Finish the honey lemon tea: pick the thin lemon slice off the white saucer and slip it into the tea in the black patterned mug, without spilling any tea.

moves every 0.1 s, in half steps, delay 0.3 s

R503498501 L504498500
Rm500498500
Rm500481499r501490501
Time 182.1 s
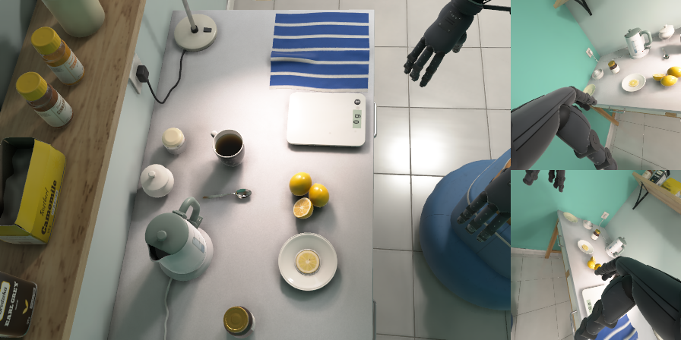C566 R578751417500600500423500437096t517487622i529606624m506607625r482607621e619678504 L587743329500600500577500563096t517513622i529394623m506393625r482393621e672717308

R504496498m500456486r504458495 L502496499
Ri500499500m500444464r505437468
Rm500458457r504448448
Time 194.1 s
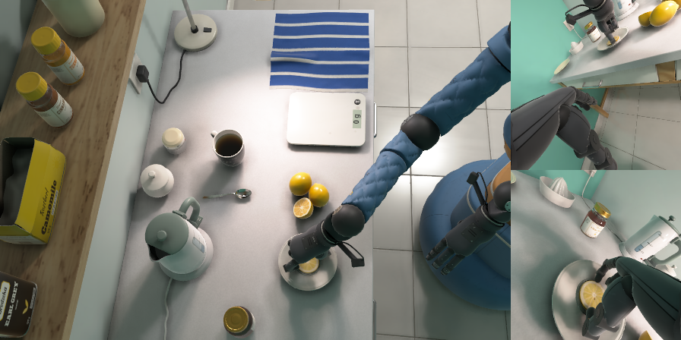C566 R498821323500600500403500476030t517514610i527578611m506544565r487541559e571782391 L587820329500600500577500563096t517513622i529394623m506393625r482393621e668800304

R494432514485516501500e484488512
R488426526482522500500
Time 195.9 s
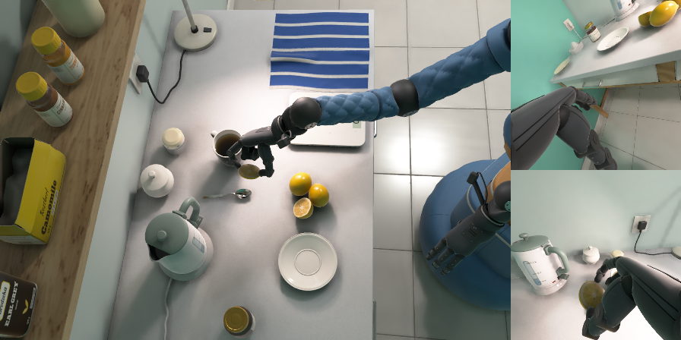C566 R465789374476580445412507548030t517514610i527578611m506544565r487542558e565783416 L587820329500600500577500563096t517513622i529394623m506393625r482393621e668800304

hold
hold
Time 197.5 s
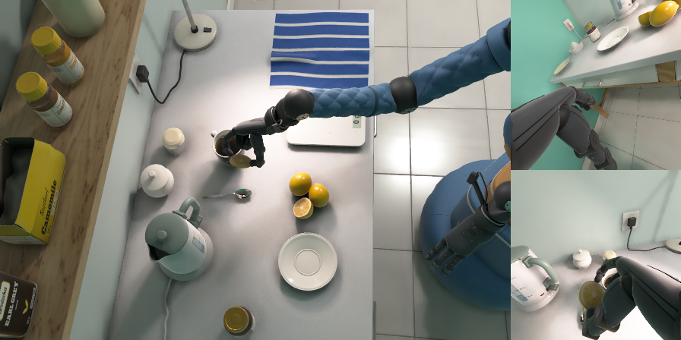C566 R459790382470576442417510555030t517514610i527578611m506544565r487542558e564782418 L587820329500600500577500563096t517513622i529394623m506393625r482393621e668800304

R476522546
R488528526
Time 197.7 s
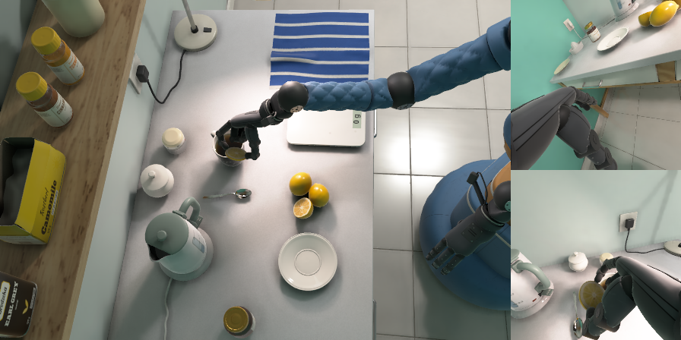C566 R456790389470576442417510555030t517514610i527578611m506544565r487542558e562780421 L587820329500600500577500563096t517513622i529394623m506393625r482393621e668800304

R497526513
R502522504
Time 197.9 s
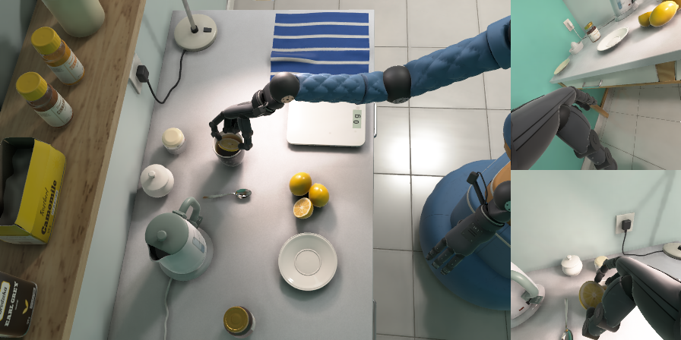C566 R451791395471576441417510555030t517514610i527578611m506544565r487542558e560778423 L587820329500600500577500563096t517513622i529394623m506393625r482393621e668800304

R503516501
hold
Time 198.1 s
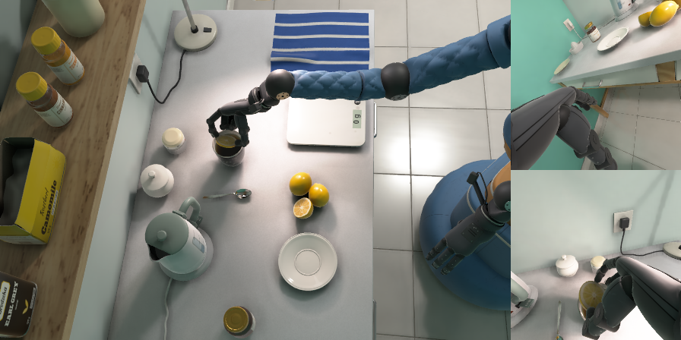C566 R449795399471575441417510555030t517514610i527578611m506544565r487542558e560777424 L587820329500600500577500563096t517513622i529394623m506393625r482393621e668800304

hold
hold
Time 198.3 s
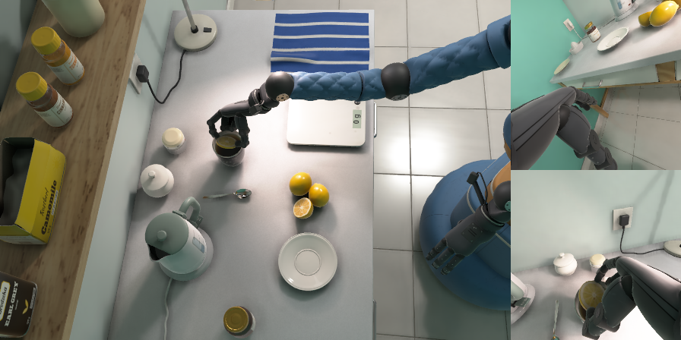C566 R449798399470576441417510555030t517514610i527578611m506544565r487542558e560778425 L587820329500600500577500563096t517513622i529394623m506393625r482393621e668800304

Rt501501500i500499499
R504494500t499500500i500499500
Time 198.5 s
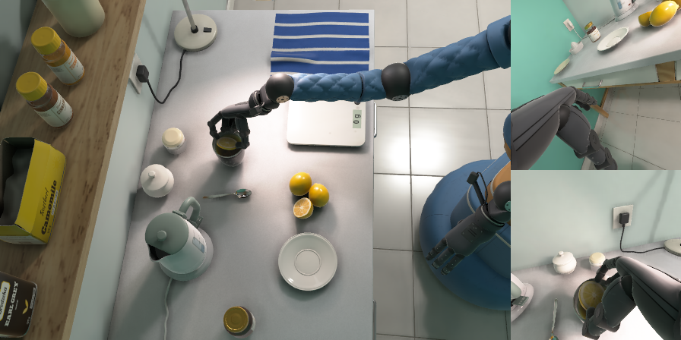C566 R449799399470576442417510555030t517514610i527578611m506544565r487542558e561778425 L587820329500600500577500563096t517513622i529394623m506393625r482393621e668800304

R506490504t500499502i500501502
R507486505t500498503i500502503
R509476504t500495506i500505506m500500502r500499502
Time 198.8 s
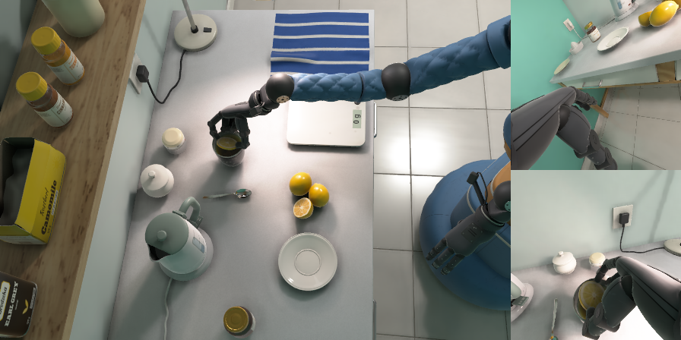C566 R449799399470576442417510555030t517514610i527578611m506544565r487542558e561778425 L587820329500600500577500563096t517513622i529394623m506393625r482393621e668800304

R514464502t500492510i501510512m500500506r500499505
R534450501t500486510i501514510m500500506r500499505
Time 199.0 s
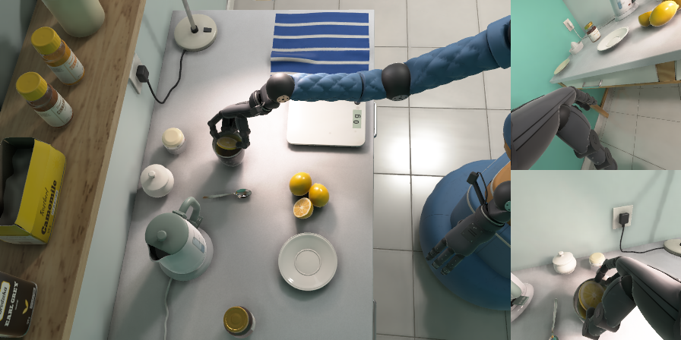C566 R450799399470576442417510555030t517514611i527578612m506544565r487542558e561778425 L587820329500600500577500563096t517513622i529394623m506393625r482393621e668800304

R556446501i501509506m500500506r500499505
R577452502i500507501m500500505r500499504
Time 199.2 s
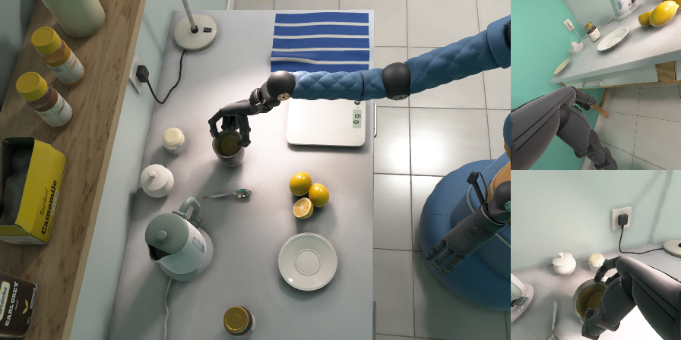C566 R450797400470576442417510555034t517512614i527580615m506544565r487542558e561778425 L587820329500600500577500563096t517513622i529394623m506393625r482393621e668800304

R589458500t500497500r500499503e538540526
R592466501t500498500r500500502e538538526
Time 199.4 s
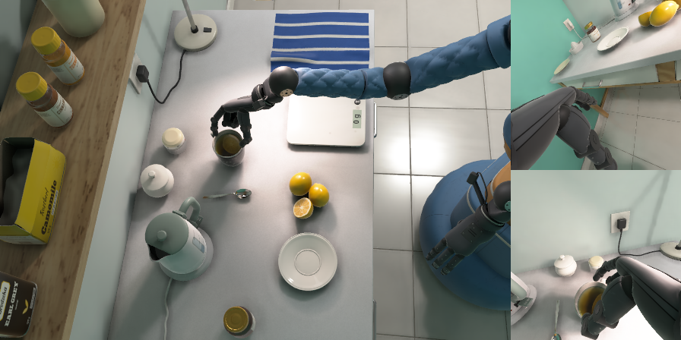C566 R452793400470576442417510555042t517507619i527587622m506544568r487541561e562780426 L587820329500600500577500563096t517513622i529394623m506393625r482393621e668800304

R586472502t500498500e535532521
R572480500r500500501e529524513
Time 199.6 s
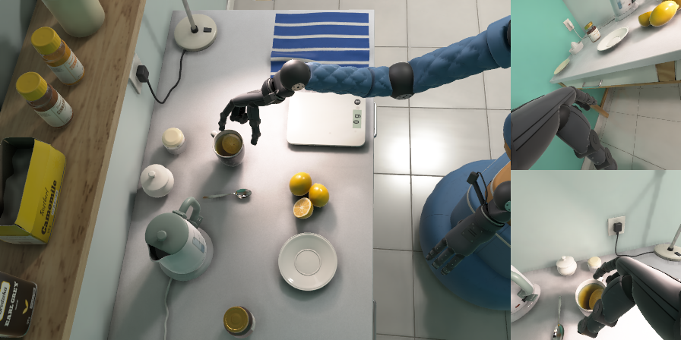C566 R461787401470576442417510555054t517498624i528594625m506544573r487541564e565784429 L587820329500600500577500563096t517513622i529394623m506393625r482393621e668800304

R555486499e522518509
R533492499
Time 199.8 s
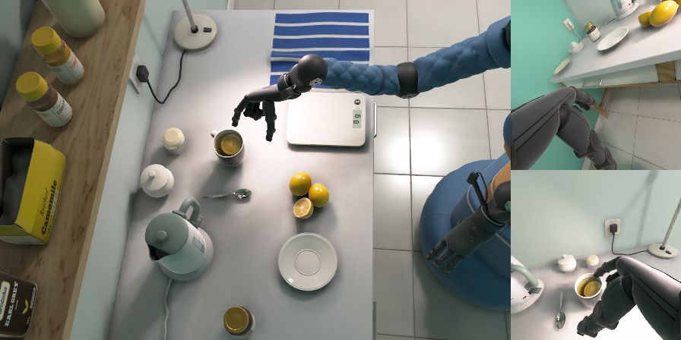C566 R471783401469576442417509556056t517497624i528596625m506544574r487540566e570788432 L587820329500600500577500563096t517513622i529394623m506393625r482393621e668800304

hold
hold
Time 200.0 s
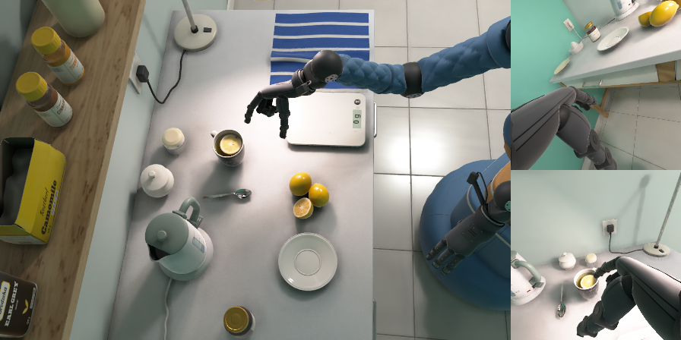C566 R478781401469575442417509556057t517496624i528596625m506544574r487540566e573791433 L587820329500600500577500563096t517513622i529394623m506393625r482393621e668800304

hold
hold
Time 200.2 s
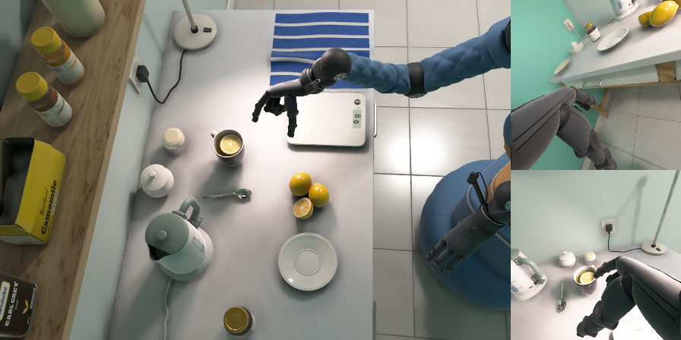C566 R482781401470575442417510555058t517496624i528596625m506544574r487540567e575793434 L587820329500600500577500563096t517513622i529394623m506393625r482393621e668800304

hold
hold
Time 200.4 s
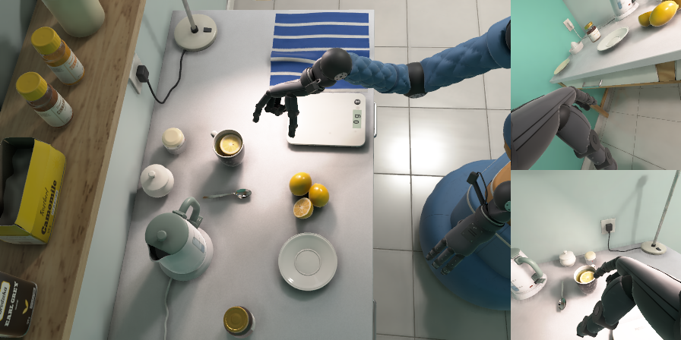C566 R482781401470576442417510555058t517496624i528596625m506544574r487540567e575793434 L587820329500600500577500563096t517513622i529394623m506393625r482393621e668800304

hold
hold
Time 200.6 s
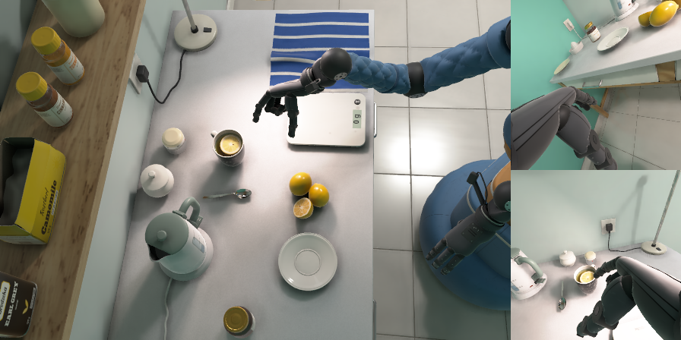C566 R482781401470576442417510555058t517496624i528596625m506544574r487540567e575792434 L587820329500600500577500563096t517513622i529394623m506393625r482393621e668800304

hold
hold
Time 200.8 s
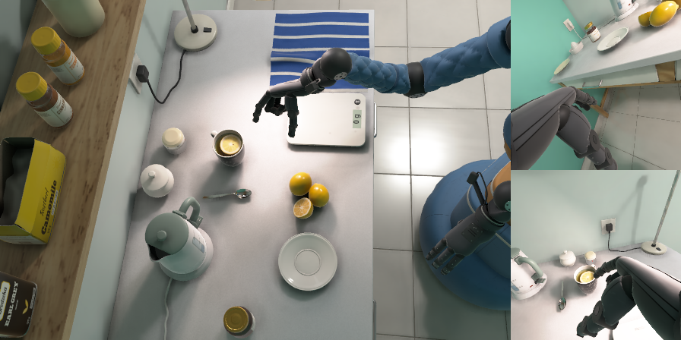C566 R482781401470576442417510555058t517496624i528596625m506544574r487540567e575792434 L587820329500600500577500563096t517513622i529394623m506393625r482393621e668800304

hold
hold
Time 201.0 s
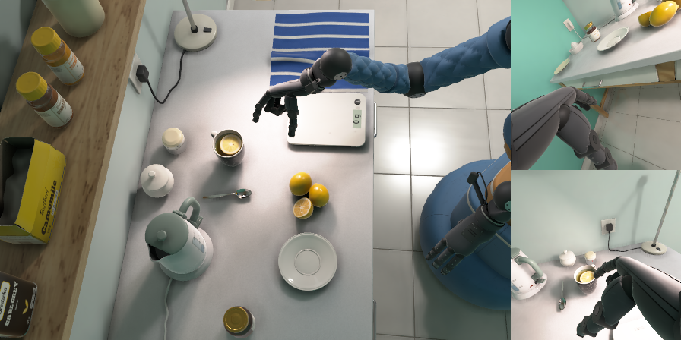C566 R482781401470576442417510555058t517496624i528596625m506544574r487540567e575792434 L587820329500600500577500563096t517513622i529394623m506393625r482393621e668800304

hold
hold
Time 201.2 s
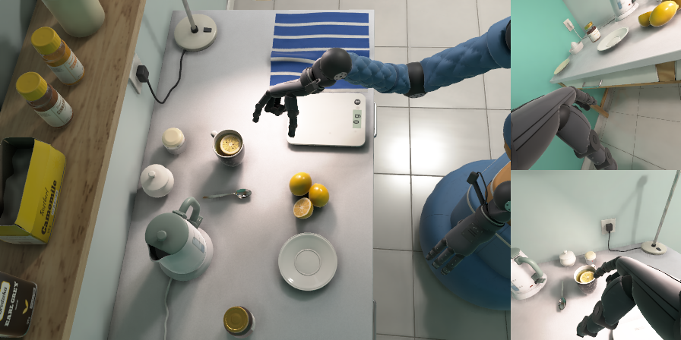C566 R482781401470576442417510555058t517496624i528596625m506544574r487540567e575792434 L587820329500600500577500563096t517513622i529394623m506393625r482393621e668800304

hold
hold
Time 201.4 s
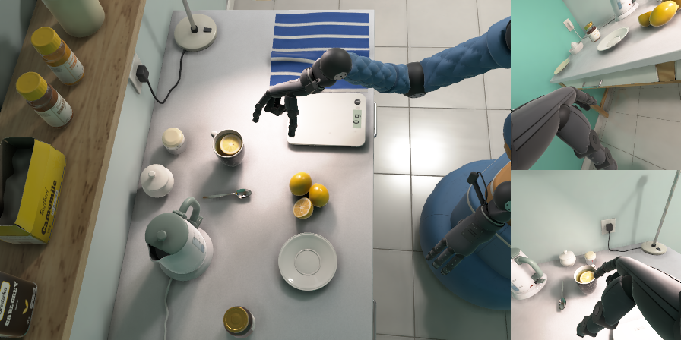C566 R482781401470576442417510555058t517496624i528596625m506544574r487540567e575792434 L587820329500600500577500563096t517513622i529394623m506393625r482393621e668800304

hold
hold
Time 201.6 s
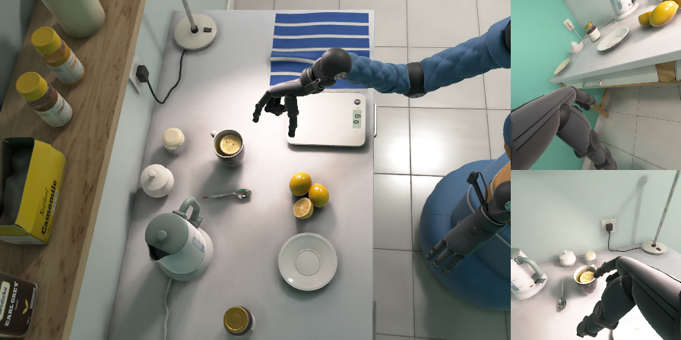C566 R482781401470576442417510555058t517496624i528596625m506544574r487540567e575792434 L587820329500600500577500563096t517513622i529394623m506393625r482393621e668800304

hold
hold
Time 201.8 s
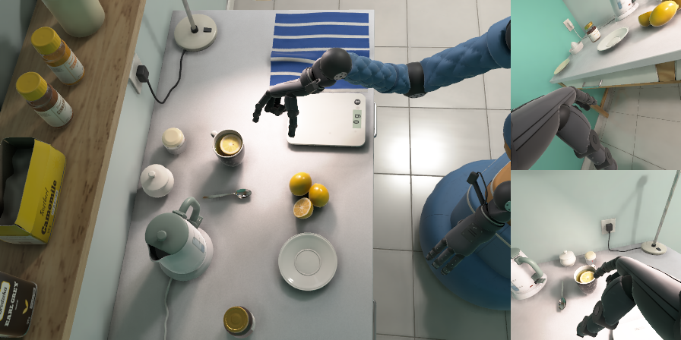C566 R482781401470576442417510555058t517496624i528596625m506544574r487540567e575792434 L587820329500600500577500563096t517513622i529394623m506393625r482393621e668800304

hold
hold
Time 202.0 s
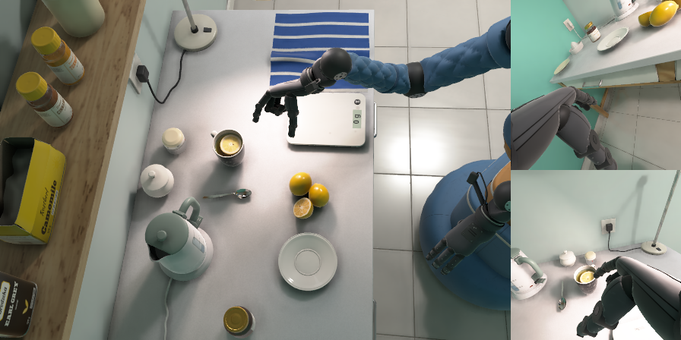C566 R482781401470576442417510555058t517496624i528596625m506544574r487540567e575792434 L587820329500600500577500563096t517513622i529394623m506393625r482393621e668800304

hold
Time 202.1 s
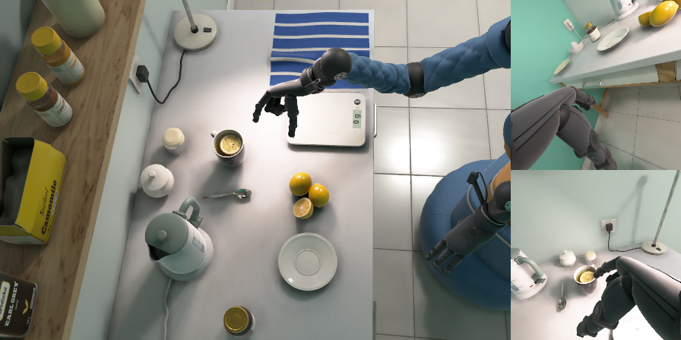C566 R482781401470576442417510555058t517496624i528596625m506544574r487540567e575792434 L587820329500600500577500563096t517513622i529394623m506393625r482393621e668800304

hold
hold
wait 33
done
